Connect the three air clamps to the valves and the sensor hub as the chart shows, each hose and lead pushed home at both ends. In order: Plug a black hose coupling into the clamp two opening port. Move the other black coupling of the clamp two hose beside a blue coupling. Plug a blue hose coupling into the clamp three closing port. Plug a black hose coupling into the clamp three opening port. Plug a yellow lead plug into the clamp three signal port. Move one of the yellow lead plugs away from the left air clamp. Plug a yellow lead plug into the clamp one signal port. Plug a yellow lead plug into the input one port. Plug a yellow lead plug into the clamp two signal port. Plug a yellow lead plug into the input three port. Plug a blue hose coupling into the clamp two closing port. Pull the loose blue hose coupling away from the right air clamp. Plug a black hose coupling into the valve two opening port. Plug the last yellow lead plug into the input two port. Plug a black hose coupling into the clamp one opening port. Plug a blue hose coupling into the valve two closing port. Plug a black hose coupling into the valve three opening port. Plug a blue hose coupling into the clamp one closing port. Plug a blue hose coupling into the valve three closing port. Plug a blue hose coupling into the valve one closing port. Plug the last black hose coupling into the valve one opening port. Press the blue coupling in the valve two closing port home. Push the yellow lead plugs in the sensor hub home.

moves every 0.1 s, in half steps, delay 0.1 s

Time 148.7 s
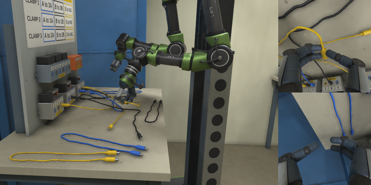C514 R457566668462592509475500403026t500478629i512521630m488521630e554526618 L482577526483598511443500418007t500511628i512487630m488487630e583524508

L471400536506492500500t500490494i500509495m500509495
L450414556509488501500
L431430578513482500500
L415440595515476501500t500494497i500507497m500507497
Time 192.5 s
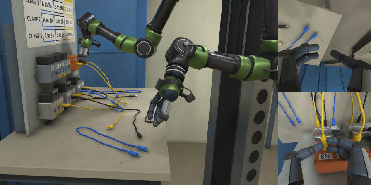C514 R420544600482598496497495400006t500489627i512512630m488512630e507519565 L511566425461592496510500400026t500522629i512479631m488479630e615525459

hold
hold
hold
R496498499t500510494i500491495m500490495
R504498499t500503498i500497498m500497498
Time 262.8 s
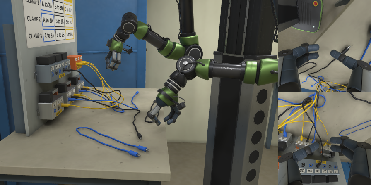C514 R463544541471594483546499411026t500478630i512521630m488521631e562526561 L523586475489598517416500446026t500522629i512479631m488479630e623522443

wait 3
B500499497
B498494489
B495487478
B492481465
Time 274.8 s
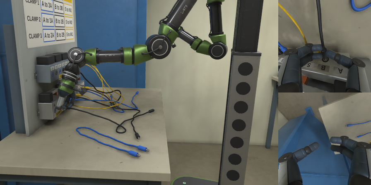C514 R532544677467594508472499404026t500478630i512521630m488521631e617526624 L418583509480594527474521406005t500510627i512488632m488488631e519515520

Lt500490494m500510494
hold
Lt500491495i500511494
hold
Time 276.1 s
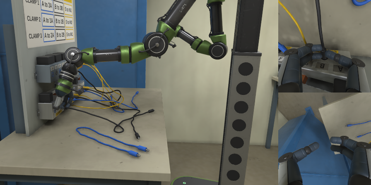C514 R532544677467594508472499404026t500478630i512521630m488521631e617526624 L416583509481594527474521406005t500509626i512488631m488488631e516512520

hold
hold
L487492500
L496492501
L503494501
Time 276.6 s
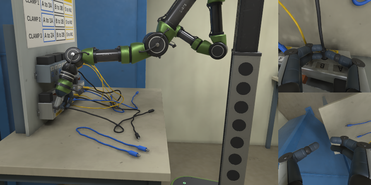C514 R532544677467594508472499404026t500478630i512521630m488521631e617526624 L416583509480594527473521406005t500509626i512488631m488488631e516513520

L506494500
L509494501
hold
hold
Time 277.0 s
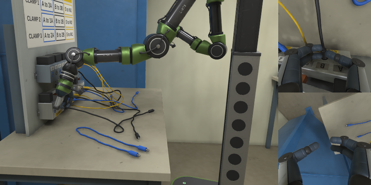C514 R531544677467594508472499404026t500478630i512521630m488521631e617526624 L416583509480594527473521406005t500510627i512488631m488488631e518514520

hold
L504496501
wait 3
Lm500514491
Lt500490494i500511493m500510493
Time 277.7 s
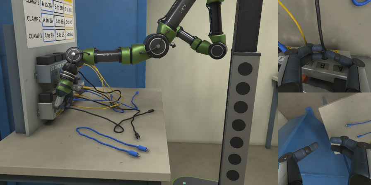C514 R531544677467594508472499404026t500478630i512521630m488521631e617526624 L416583509480594527473521406005t500510627i512488631m488488632e518514520

Lt500500499i500502496m500502496
Lt500508503i500495499m500495499
Lt500511503i500493499m500493499
Lt500511503i500493499m500493500
Lt500506501i500496500m500496500
Lt500501500i500499500
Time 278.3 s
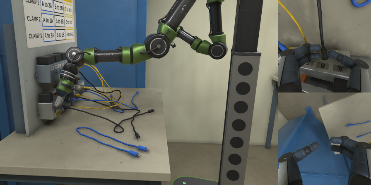C514 R531544677467594508472499404026t500478630i512521630m488521631e617526624 L417583508480594527474521406022t500520630i512481630m488482630e518514520

hold
hold
hold
hold
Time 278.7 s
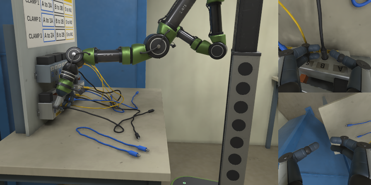C514 R531544677467594508472499404026t500478630i512521630m488521631e617526624 L417583509480594527474521406022t500520629i512481630m488481630e518514520

hold
L504494501
L510490498
L518478498
L528464494500502500500
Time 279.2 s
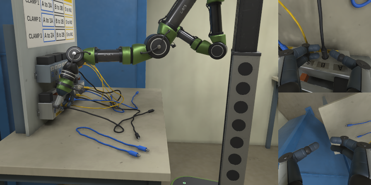C514 R531544677467594508472499404026t500478630i512521630m488521631e617526624 L418582508480594527473521406022t500520629i512481630m488481630e519515520

L538442486497512499500
L547422477493522498500t500502500i500498500m500498500
L554400472487538498500
L557384475482550498500
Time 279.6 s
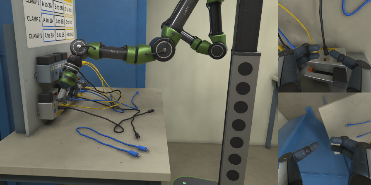C514 R531544677467594508472499404026t500478630i512521630m488521631e617526624 L424571505483595526464518408025t500521629i512480630m488480630e526518520

L561378497480558497500
L566380525480560497500
L568396563482556498500
L570414594487548500500
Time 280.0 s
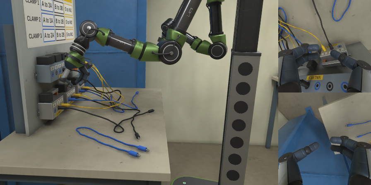C514 R531544677467594508472499404026t500478630i512521630m488521631e617526624 L434552507491598519437509423026t500522629i512479630m488479630e532521521

L570436621492536501500
L572452638498526501500
L572468646503516501500
L575478647507510502500
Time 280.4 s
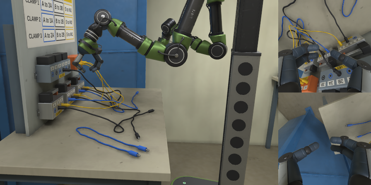C514 R531544677467594508472499404026t500478630i512521630m488521631e617526624 L446543527493598516425505435026t500522629i512479630m488479630e541524527

L579486646511504500500
L582490643511500500500
L583480634511500500500
L583466623511500500500
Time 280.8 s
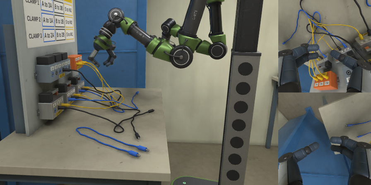C514 R531544677467594508472499404026t500478630i512521630m488521631e617526624 L458540551492597521423508436026t500522629i512479630m488479630e549526531

L579444612507506502500
L576426602503510501500
L566424604499520503500
L555432610497526503500
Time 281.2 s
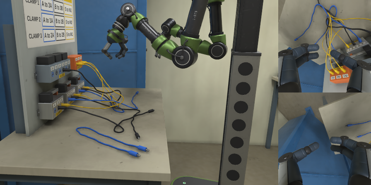C514 R531544677467594508472499404026t500478630i512521630m488521631e617526624 L470530568492597523420507440026t500522629i512479630m488479630e551526534

L538464622495534504500
L522500630495538504500
L502544629494538502500
L488578624495538504500
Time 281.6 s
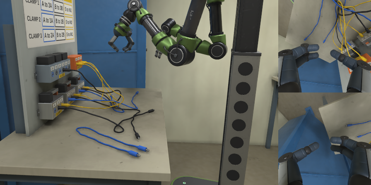C514 R531544677467594508472499404026t500478630i512521630m488521631e617526624 L475528588494598521410504457026t500522629i512479630m488479630e548525541

L474604610497534503500
L465620598499530504500
L460630583499526504500
L456638571501522504500
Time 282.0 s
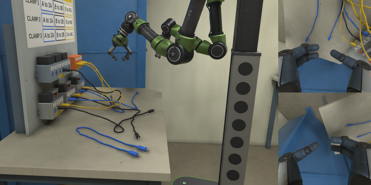C514 R531544677467594508472499404026t500478630i512521630m488521631e617526624 L470546605496598519404501474026t500522629i512479630m488479630e547524545

L452644562501520502500
L450646555501516502500
L452644543501514502500
L457638533501510504500
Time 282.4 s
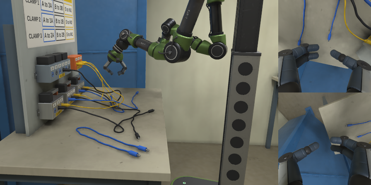C514 R531544677467594508472499404026t500478630i512521630m488521631e617526624 L462569615498598519401501484026t500522629i512479630m488479630e543522549

L470622522
L480604514503504503500
L491576505503502501500
L496550499
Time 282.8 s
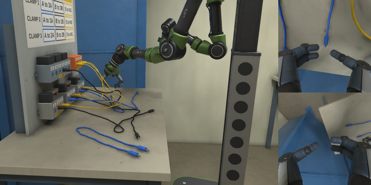C514 R531544677467594508472499404026t500478630i512521630m488521631e617526624 L457587619498598519401500487026t500522629i512479630m488479630e539520552

L499528498
hold
hold
hold
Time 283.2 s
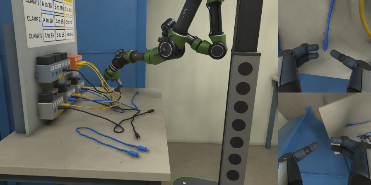C514 R531544677467594508472499404026t500478630i512521630m488521631e617526624 L457591619498598520401500487026t500522629i512479630m488479630e538520552

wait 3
L501498497
hold
hold
L499506496
L499514496
L499524496
L499530496
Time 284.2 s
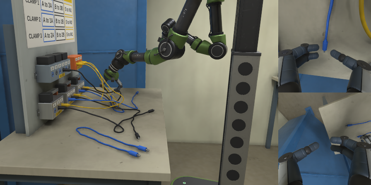C514 R531544677467594508472499404026t500478630i512521630m488521631e617526624 L457592618498598520401500487026t500522629i512479630m488479630e538519553

L499532496
L501528497
L502522499
L502514499t500496500i500504500m500504500
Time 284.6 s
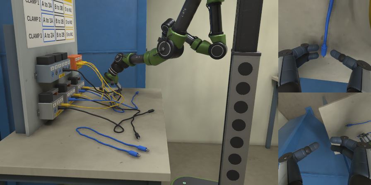C514 R531544677467594508472499404026t500478630i512521630m488521631e617526624 L456597618498598520401500487026t500522629i512479630m488479630e537519554

L501510497t500495500i500505500m500505500
L501506497t500495500
L501506497t500495500i500505500m500505500
Lt500495500i500504500m500505500
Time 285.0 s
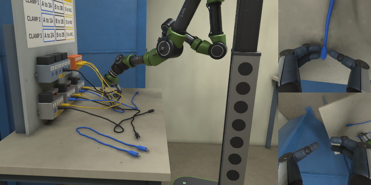C514 R531544677467594508472499404026t500478630i512521630m488521631e617526624 L456599618497598520401500487017t500517629i512483630m488483630e536518554

Lt500495500i500504500m500505500
Lt500498500i500504501m500505500
Lt500498499i500501500m500501499
Lt500494496i500504498m500504497
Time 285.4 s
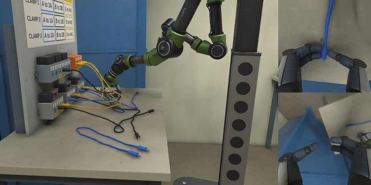C514 R531544677467594508472499404026t500478630i512521630m488521631e617526624 L456599618497598520401500487010t500514629i512487630m488487631e536518554

Lt500490493i500506496m500507495
Lt500489493i500507497m500508496
Li500507497m500508496
L503502497
